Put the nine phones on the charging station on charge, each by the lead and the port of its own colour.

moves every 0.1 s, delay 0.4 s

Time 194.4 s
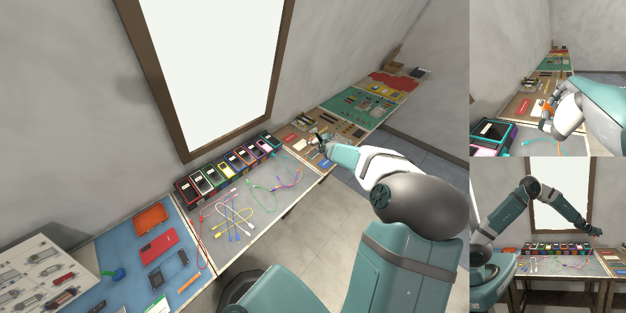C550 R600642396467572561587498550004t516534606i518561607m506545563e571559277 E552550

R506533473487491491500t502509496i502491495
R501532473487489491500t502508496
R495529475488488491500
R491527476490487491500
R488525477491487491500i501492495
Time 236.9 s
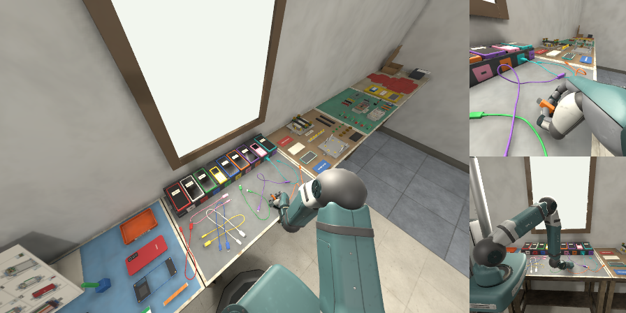C550 R555705349457579544570499571000t521537606i519555607m507545562e559579294 E552550

R502502498515495490500t500514493i503487492
R502501497514494488500t501516491i504485490
R502501496513494487500t501518489i504483488
R502501496511495488500t501513493i503487492
R501501498507497492500t500504498i501495498
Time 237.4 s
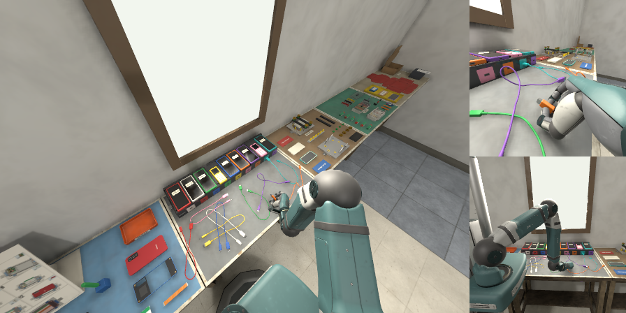C550 R556706349461576553566483573000t520538606i519555607m507545563e559585297 E552550

R500501499503499497500t500499500i500501500
Rt499496500i500503500
Rt499494500i500504499
Rt496483501i498515499m500499505
Rt495481501i498517499m500498507
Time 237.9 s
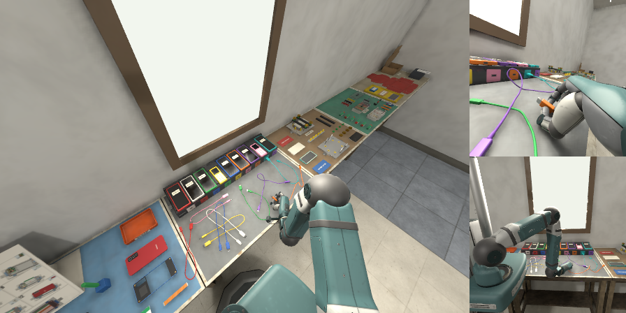C550 R557705348470573562556461573000t521537606i519556608m507545563e560592299 E552550

Rt493479501i498511500m500498508
Rt492480500i499502500m500500506
Rt492483500m500500504
Rt492484500
Rt492484499
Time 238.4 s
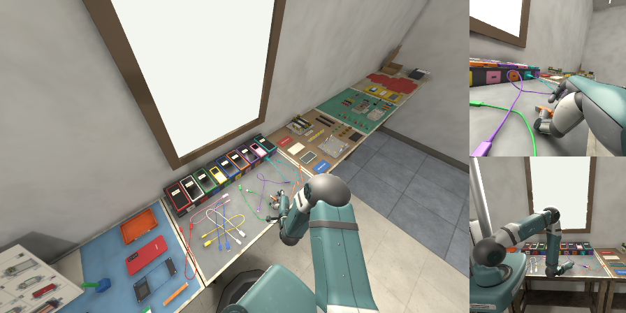C550 R557704349470572562556461573016t521528604i517573607m507543570e560591299 E552550

Rt492485498m500500501
hold
Rt492487497
Rt491487497
Rt491487496
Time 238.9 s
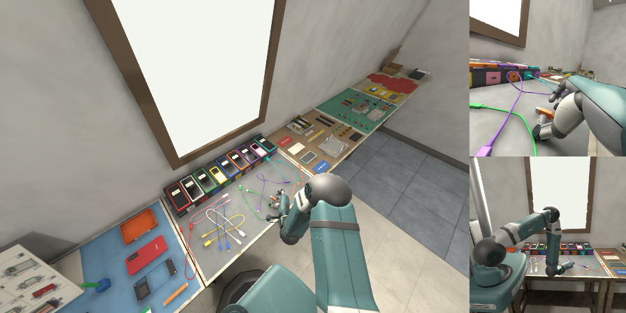C550 R557704349469573562557462573022t519521607i517572607m507543574e560590299 E552550

Rt491488496
Rt491488495
Rt491489495
hold
Rt491491494
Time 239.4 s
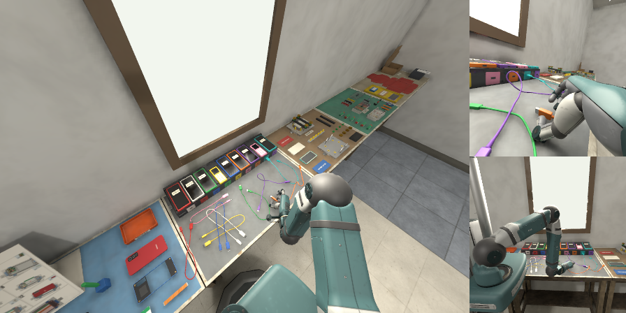C550 R557704349469573561557462573023t519520608i517572607m507543574e560590299 E552550

Rt492493494
Rt492494494
Rt493494495
hold
hold
Rt494493497
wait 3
Rt494493498
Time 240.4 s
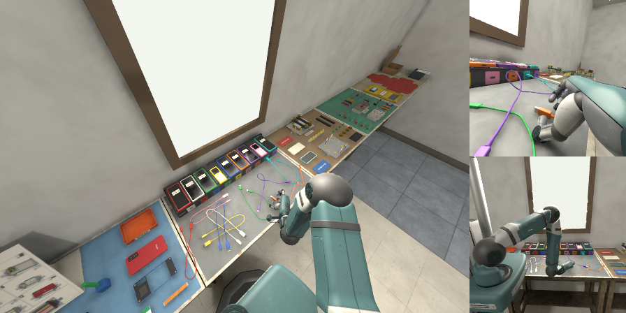C550 R557704349469573561557462573022t519520605i517572607m507543574e560590299 E552550

hold
Rt495492498
hold
Rt496492499
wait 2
Rt497491499
Rt498490500
hold
Rt499490500
Rt500490500
hold
Rt500490500
Rt500490500
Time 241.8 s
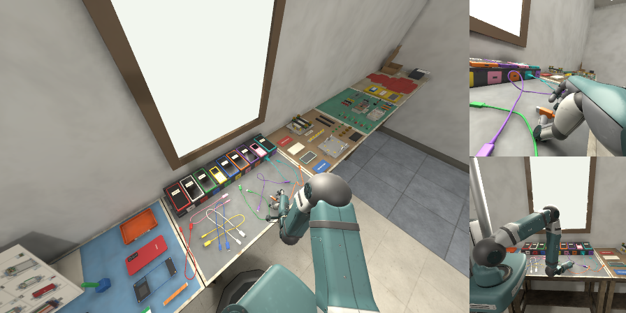C550 R556704349469573561556462574021t518522606i517572607m507543574e559590299 E552550

hold
hold
Rt499491499
hold
hold
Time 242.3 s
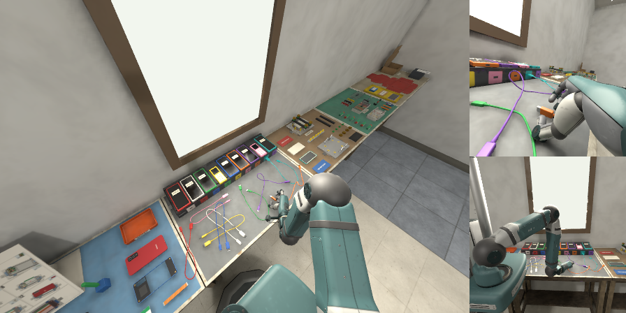C550 R556704348469573561556462574023t520520607i517572607m507543574e559590299 E552550

Rt499492499
hold
hold
hold
Rt496504499i500496500
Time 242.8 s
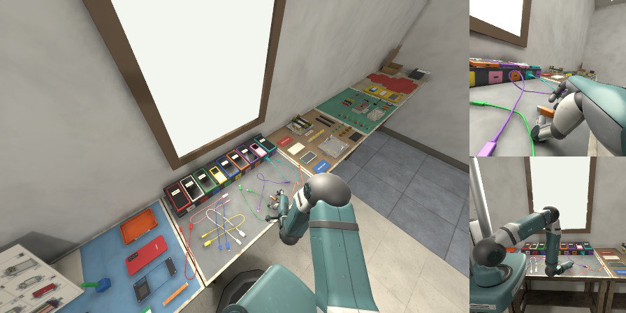C550 R556704348469573561556462574024t521519607i517572607m507543574e559590299 E552550

Rt495503499i501494499m500500499
R504507500t496514496i502485494m500500497
Rt498523491i504478488
Rt499526489i505478488m500500497
Rt496495502i497511506m500500503
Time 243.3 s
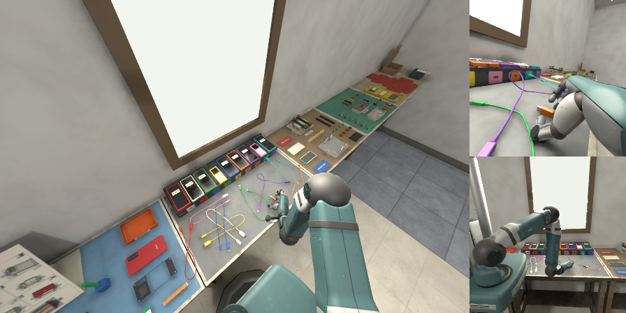C550 R556704348469573561556462574021t521521607i517570607m507543574e559590299 E552550

R502500501498501502500t495486506i497516508
R501494501493503507500t494483507i497515508m500500502
R500490499488505511500t494484505i499507502m500500501
R500487500486506512500t497491502i499502501
R500487501486506512500t501501499
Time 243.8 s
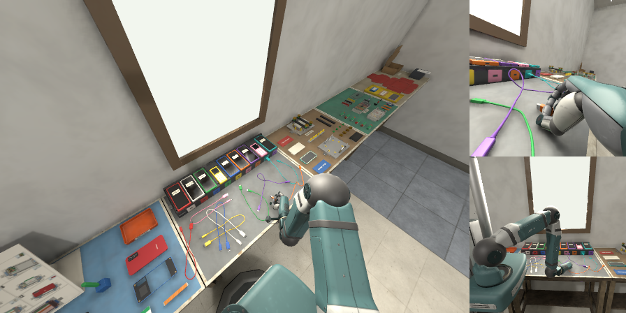C550 R557705348469573561557463574003t520535603i518561605m507543574e560590299 E552550

R501487502488506510500t502505499
R502484504490504505500t502506498i501496498m500500499
R503477506491499499500t501503500i500501500m499500500
R501479505492494494500i500501500
R497490501491490490500
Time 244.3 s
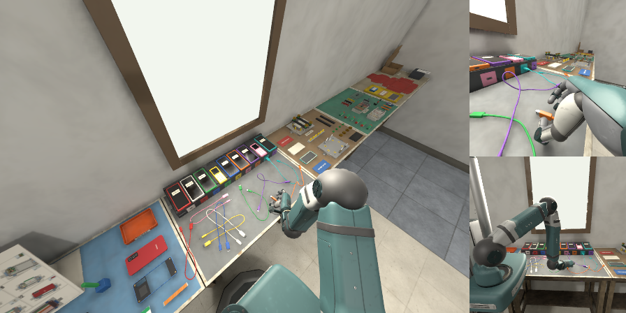C550 R556700348460578548568490573019t516522607i517568608m507543574e559575292 E552550

R493500498491488489500
R492503497492486489500
R492503496493486489500
R493503496493485489500t500500499
R493503497494485489500
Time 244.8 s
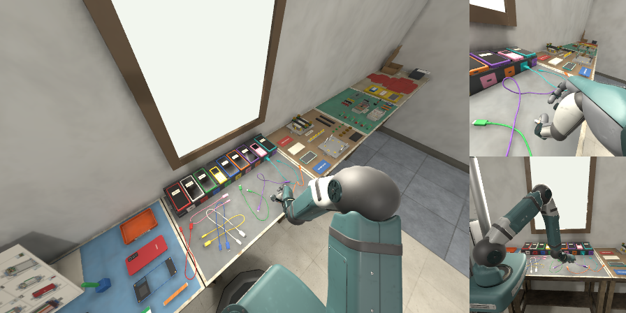C550 R556692349463587532562497579015t517526607i517568607m506543574e558564284 E552550

R493503497495485489500
R493503497495485489500
R493503497496484489500
R493502497497484489500
R493502497498484489500
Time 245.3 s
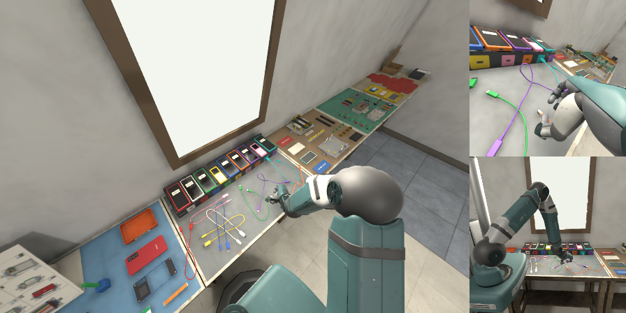C550 R553694346476596513539498592014t517526606i517568607m506543574e556562283 E552550

R493502497499484489500
R493503497499484489500
R493503497500484490500
R492503497501484490500
R492503497502484489500
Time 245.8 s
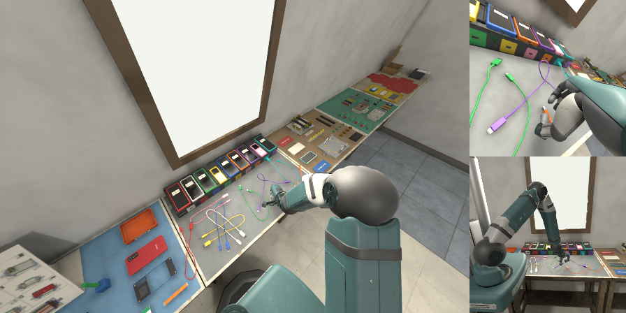C550 R550696344494600502510498599015t517526606i517568607m506543574e553562283 E552550

R493503496503484489500
R493503496503484489500
R493503496504485489500
R493503496505485490500
R492503496505485490500
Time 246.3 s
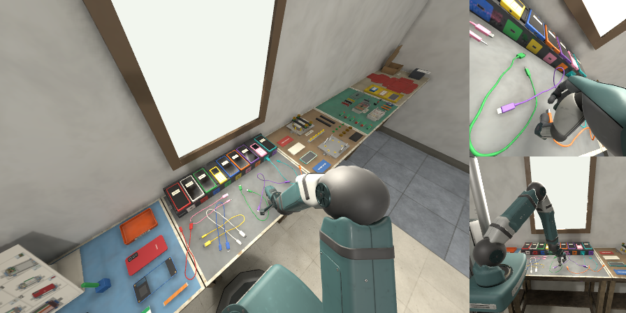C550 R547697343513599505481498598015t517526606i517568607m506543574e550562284 E552550

R492503496506485489500
R492503496507485489500
R492503495508486490500
R491504494509487490500
R491504495510487490500
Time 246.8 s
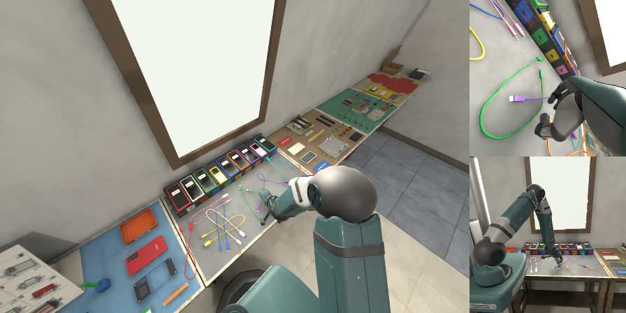C550 R544699341530593521451497587015t517526606i517568607m506543574e547564285 E552550

R492504495510487489500
R491504494511488489500
R491504494512489490500
R492503495510491493500
R496502498506496496500
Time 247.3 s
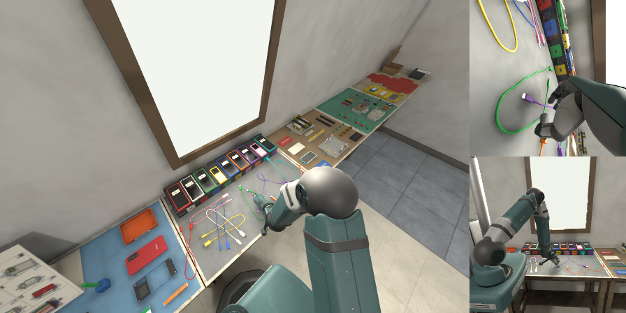C550 R540700340539583541433495574015t517526606i517568607m506543574e543569288 E552550

R499501499502499499500
hold
hold
R500482501
R502465503499501500500t500501500
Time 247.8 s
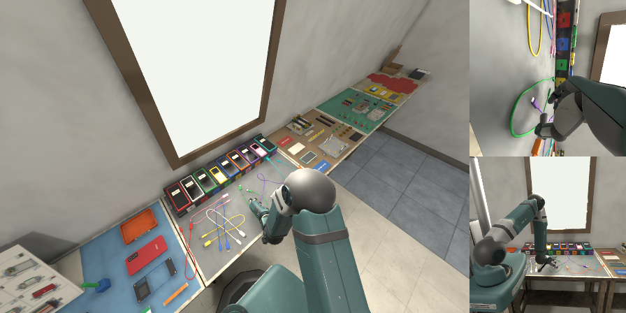C550 R537701339542570559422494562015t517526606i517568607m506543574e540575291 E552550

R508462509496504502500t501505498i501495498m501500499
R514470518493508505500t500502500i500498500m501500500
R518484526491511507500t501508498i501493498m500500498
R520495529490513508500t500498501i500501501m500501500
R521500530491513509500t500505499i501494498m500500499
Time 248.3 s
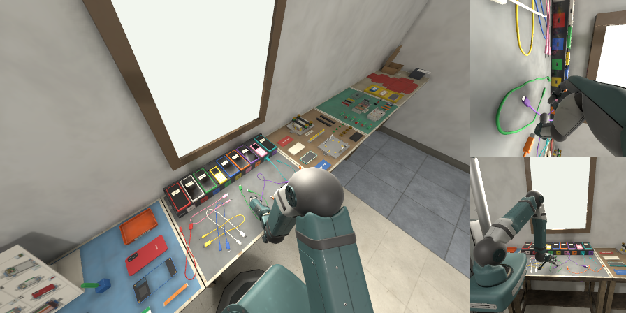C550 R538691340542571556424495564013t517528606i518567607m506543574e542564285 E552550

R521500529492514509500t499496501i499503501m500500501
R520500528492514509500i499502501
R520500527492514509500t500496501
R520500527493514510500
R519501527494515510500
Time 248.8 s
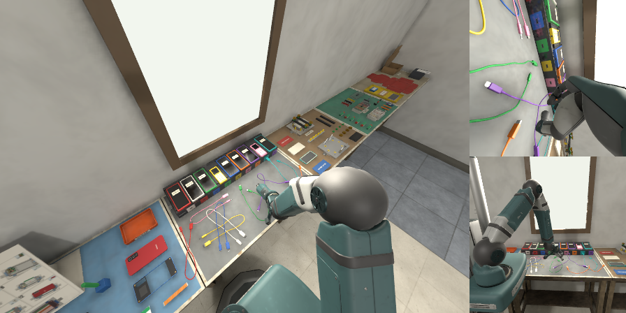C550 R547687352541584536438496579006t518532605i518562606m506543573e549560281 E552550

R518501526495515510500
R518501525496515510500
R518500524497515510500
R517500524497515509500
R517501523498515509500
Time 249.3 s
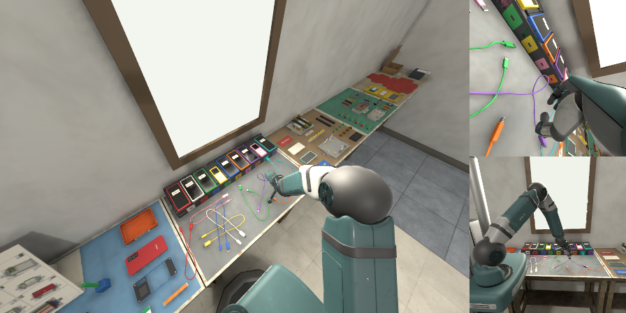C550 R557688366532594515461498592011t517528606i517565608m506543574e554564285 E552550

R517500523498515510500
R517500522499515510500
R517501522499515510500
R517501522500516510500
R517501522501516510500
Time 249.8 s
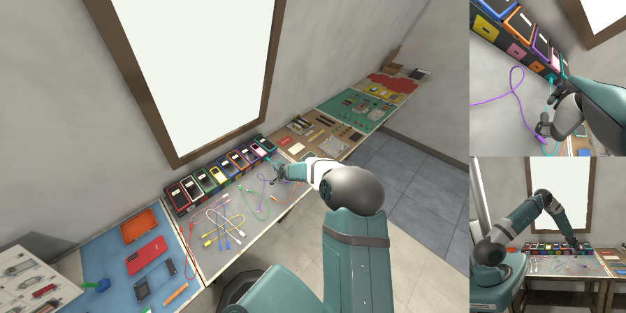C550 R565689378516599503488499599011t518528606i517565608m506543574e559571290 E552550

R516500522502515509500
R516500522503515509500
R517501522503515509500
R517501522504516510500
R517501523504516510500
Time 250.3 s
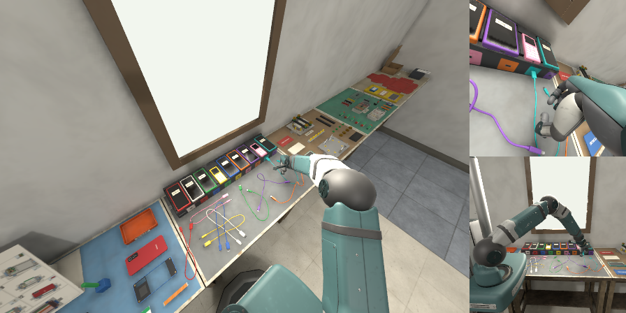C550 R574689390497600500519501598011t517528606i517565608m506543574e563580294 E552550

R517501523505515509500
R518501524506514509500
R517501523506514509500
R511501514504509506500
R505500505
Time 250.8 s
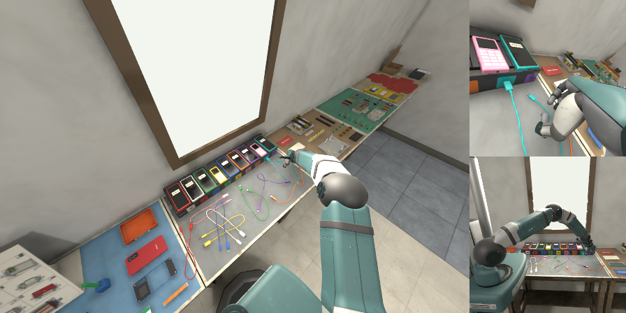C550 R581689401482598508543501590011t517528606i517565608m506543574e568591298 E552550

hold
hold
R490513506501498500500
R480526512501496500500
R478533513500496500500
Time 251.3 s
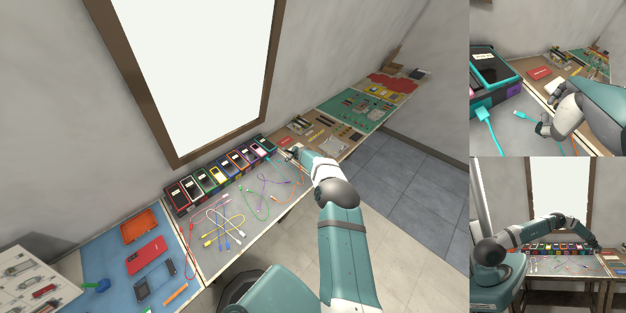C550 R586690409475595518557500582011t517528606i517565608m506543574e570598299 E552550

R482529511500497500500
R490525506501498500500
R496521502
R499515500
R500509500
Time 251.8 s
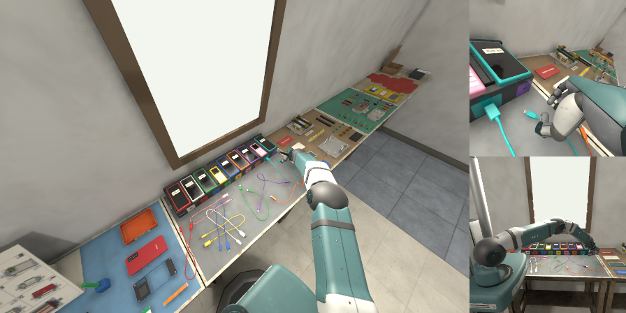C550 R579700413474595517553500585011t517528606i517565608m506543574e566611302 E552550

R500505500
hold
hold
Rt500505501i501495500
hold
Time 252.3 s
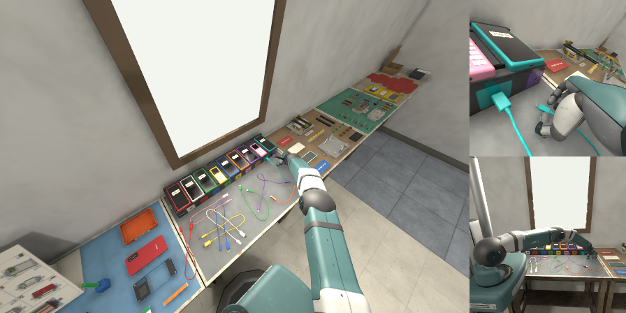C550 R578708415474595517552499585012t518528606i517565608m506543574e566619302 E552550

hold
Rt500503500i500495500
Ri500495500
Rt500502500
Rt500503500i501495500
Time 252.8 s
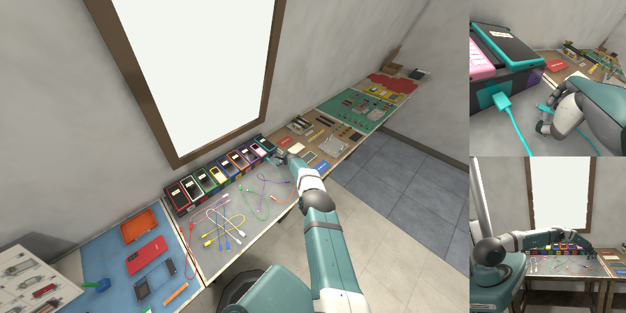C550 R577708415474595517552499585006t518531606i518561608m506543574e566619302 E552550

R500504500t499500499i500499499
R500507500t500502499i501497498m500500499
R500509499t500505498i501496497m500500497
R500510499
R500512500i501494498m500500497
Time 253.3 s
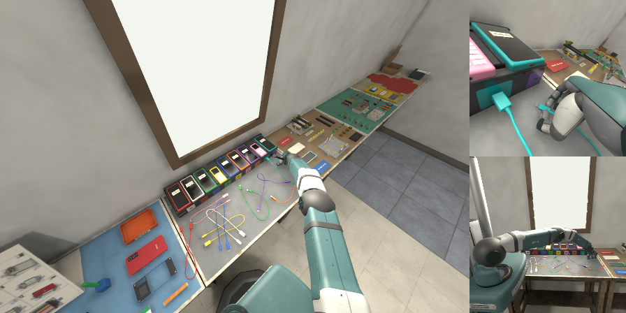C550 R578708415474595517552499585002t518533606i519556608m506543574e566619302 E552550

Rm500500497
R500513500m500500497
hold
Rm500500497
hold
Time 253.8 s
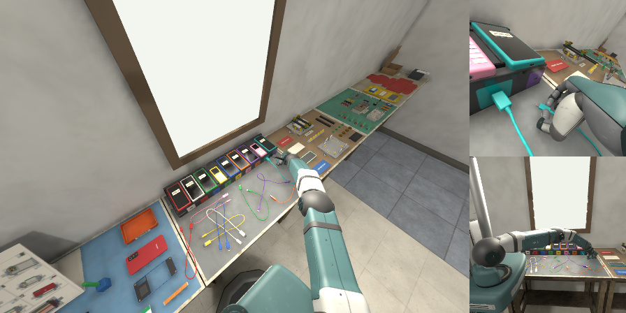C550 R578708416474595518552498585002t519534605i519557607m506543570e566620303 E552550

hold
R500513500t500509496i501490495m500501498
Rt501516492i503484491
Rt501518490i503482488m500501498
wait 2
R500503501m500500499
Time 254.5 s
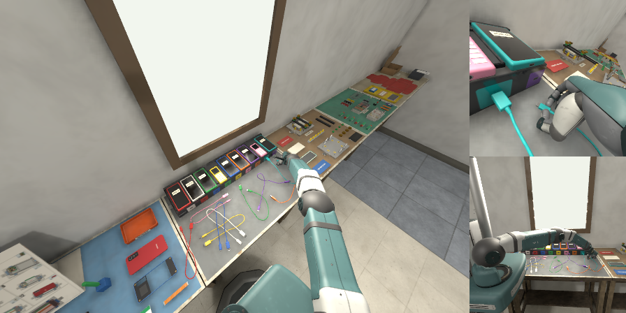C550 R578708416475595518552498585002t519534605i519557607m506544565e566620303 E552550

R500504499499501501500
R500502495500503503500
R499500488502506505500
R498499484504509507500
R498499481506511509500
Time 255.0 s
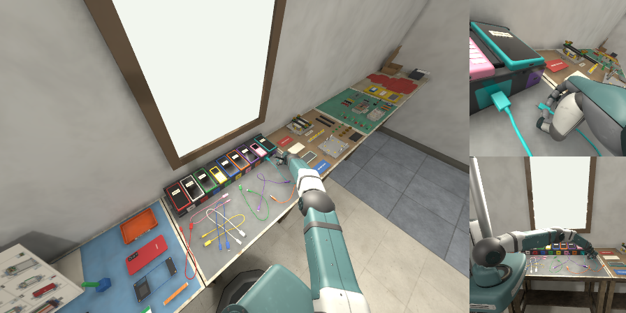C550 R578708415474595518553499585002t519534606i520556608m506545563e566619302 E552550

R499501481508512510500t500515491i502485490m500501499
R501503482508511509500t500511494i501489493m500501498
R502506485506509507500t500508496i501491495m500501499
R502508488504506505500t501510495i502489494
R501508492502503503500t501512494i503487493m500500501
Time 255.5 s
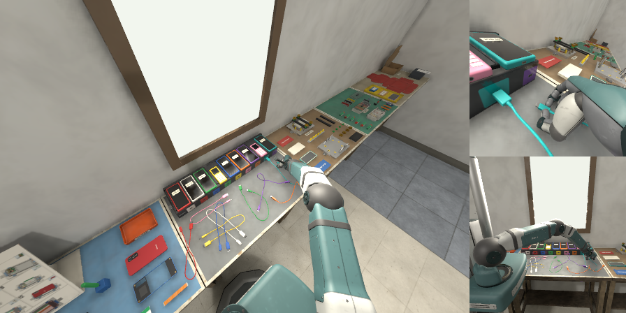C550 R577707408466589531566499575002t519534606i519557608m506545563e566606301 E552550

Rt501514493i502485491
Rt501516491i503483490
R500508497t502518490i504482489
R500500501500500500500t502519489i504480487
hold
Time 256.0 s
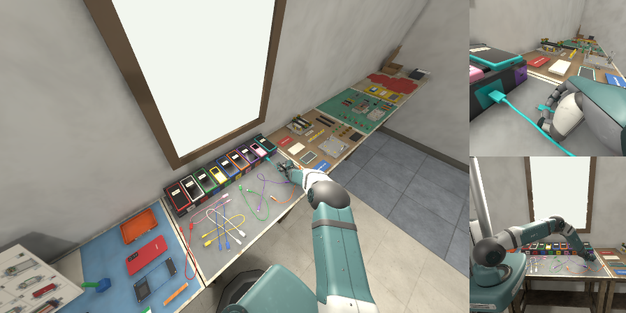C550 R577708404463583542573498569002t518534606i518557608m506546562e567603301 E552550

Rt501520488
hold
R500500500
hold
hold
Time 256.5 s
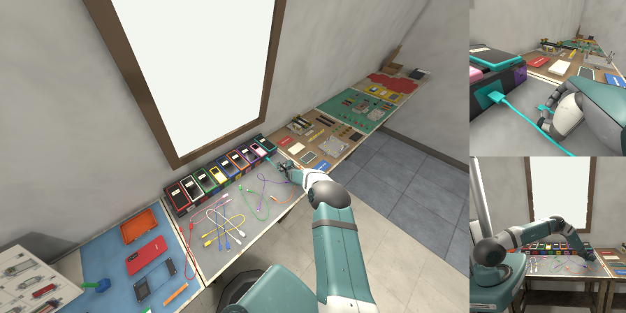C550 R577707404463583542573498569002t519534607i518556609m506546562e567602301 E552550

hold
Rt502521487i505480486
Rt502518489i504483488m500499501
Rt501508496i502494494m500499505
Rt499498500i499506498m500497508
Rt499494501i499509499m500499507
Rt499492502i498510500m500500506
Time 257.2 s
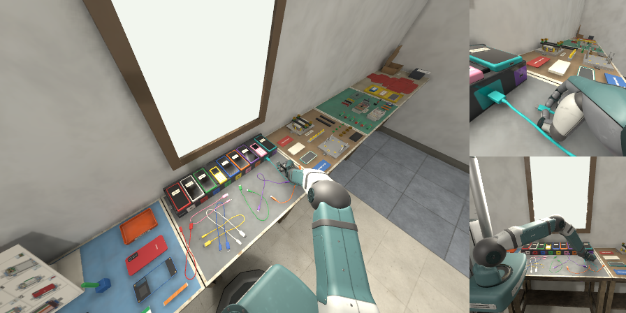C550 R577707404463583541573498569002t518534607i518556609m506545563e567602301 E552550

Rt499493501i499506500m500501505
Rt499496499i500502500
Ri500499500
R500498499
R500495498499500500500
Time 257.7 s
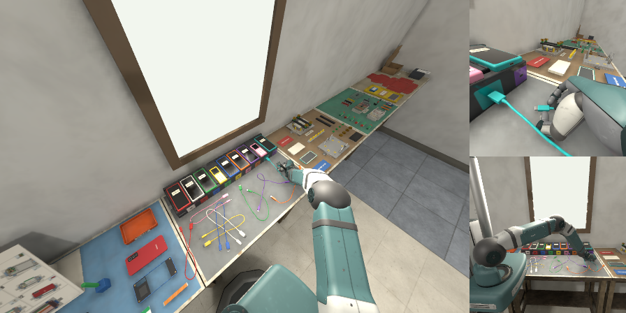C550 R577707404463583541573499569013t518527607i517567607m506544573e567602301 E552550

R502485501t500501500
R504473505i500501500
R502468503498499498500
R497470495495495496500
R491479487492491493500
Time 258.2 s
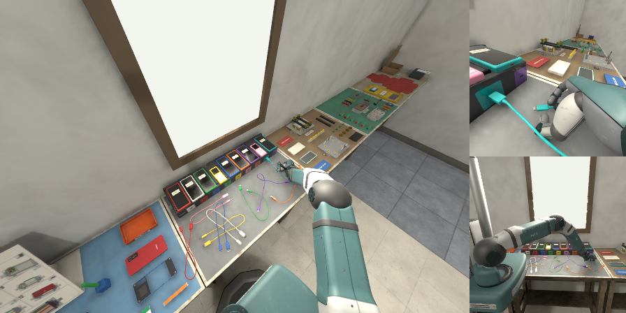C550 R578703404463583541573499569013t517527606i517566607m506544574e567600300 E552550

R487489481491488490500
R485497478491486490500
R485499478492485490500
R485498479493485490500
R485498479493485490500
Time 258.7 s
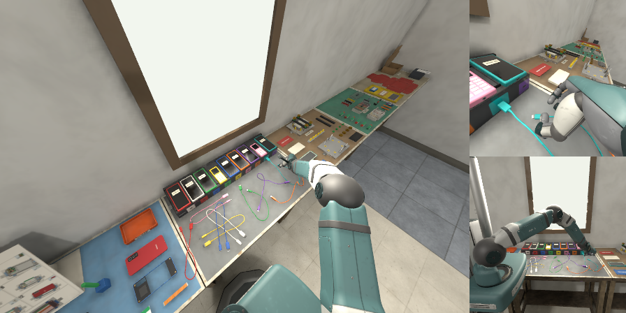C550 R575693398468591526562500578013t517527606i517567608m506544574e566587297 E552550

R486499480494485490500
R486499481495484490500
R486499481496484490500
R487499481496484490500
R487499482497484490500
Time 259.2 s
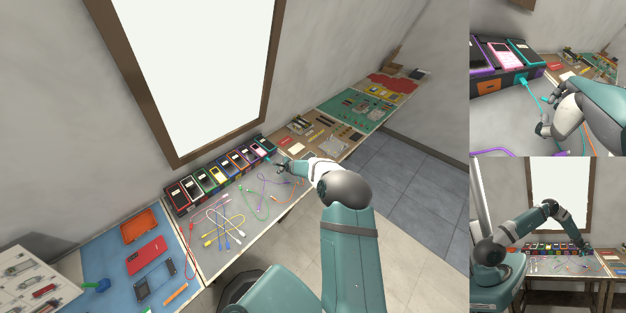C550 R569692388479597509542500591013t517527606i517567608m506544574e562579294 E552550

R487499482498484490500
R487499483499484490500
R487499482499484490500
R488499482500484490500
R487499482501484490500
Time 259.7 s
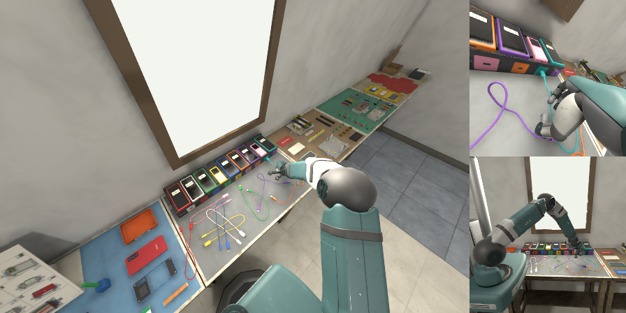C550 R562692378497600500514500599013t517527606i517567608m506544574e559573291 E552550

R487499482502484490500
R487499481502484490500
R487499481503484490500
R486499480503485490500
R486499480504485490500
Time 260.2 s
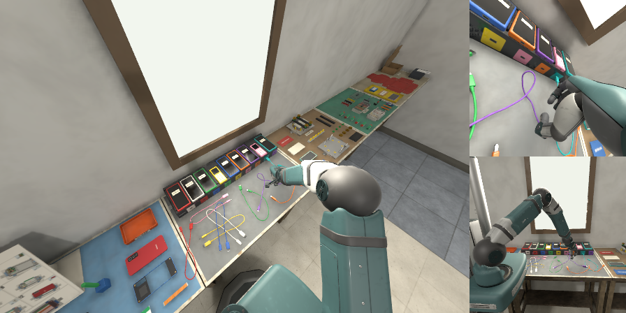C550 R556691368517599504482499598013t517527606i517567608m506544574e555568288 E552550

R486499479505485490500
R486499478506485490500
R485499478506485490500
R484500478507486490500
R484500477508486490500
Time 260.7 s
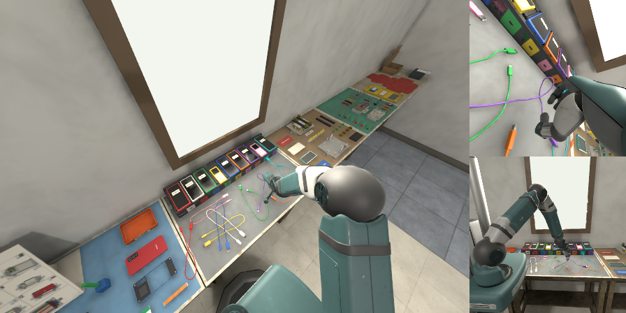C550 R550691359531594516458498591013t517527606i517567608m506544574e551563284 E552550

R484500476509486491500
R484499475509487491500
R484499475510487491500
R484500474511487491500
R488500480509491494500
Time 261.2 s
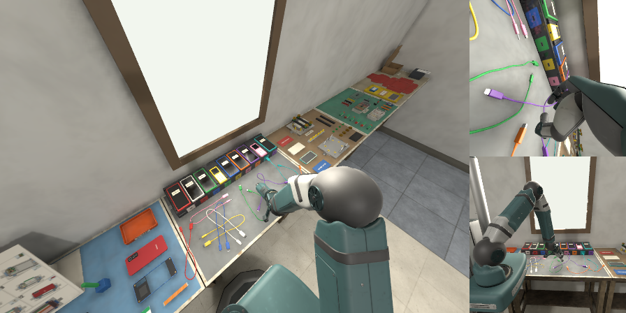C550 R542690347540582540433496574013t517527606i517567608m506544574e546561282 E552550

R494500491504496497500
hold
R500500500500500500500
hold
hold
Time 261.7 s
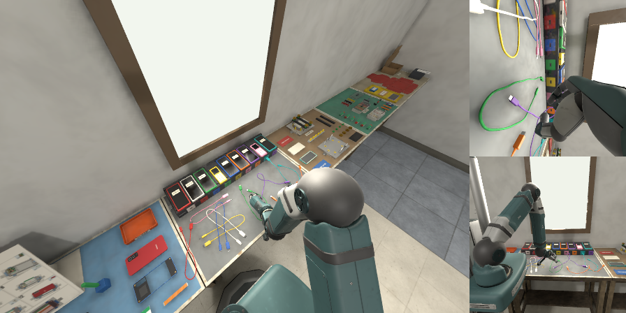C550 R536689338541571557422495563013t517527606i517567608m506544574e541562283 E552550

R499510498
R499525497500499500500
R499532497
R499528498501499500500
R499522498
R499518498
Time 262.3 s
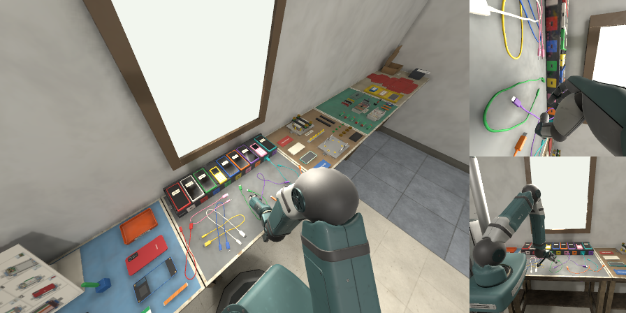C550 R536696338541571557422495562013t517527606i517567608m506544574e540567286 E552550

R500514499
R500509500
R500506500
hold
R500501500t501500501
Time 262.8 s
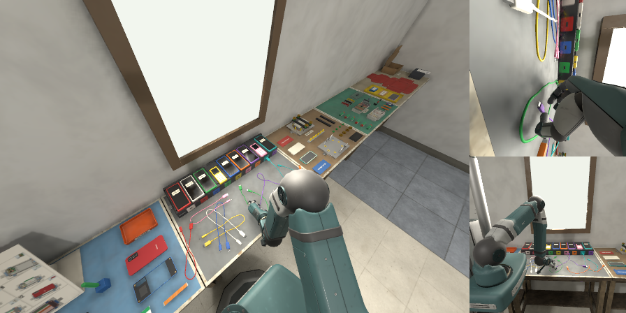C550 R536705337541571558421495562013t517527606i517567608m506544574e538578293 E552550

hold
Ri500499500
Rt501504501i500495500
hold
Ri501495500
Rt502503500i501495500
R500501501500500500500i501495500
